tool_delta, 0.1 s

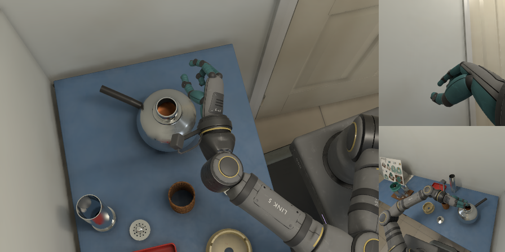R -5 928 414, -55 42 72, 51 -51 69, 10, tips 13 23 104, 14 54 104, 5 37 62. Base. Camera 1225, -1 95 31, 100 1 0

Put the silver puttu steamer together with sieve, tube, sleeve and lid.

R498447497523496488493t500502499i500499500m500500500 B500500500
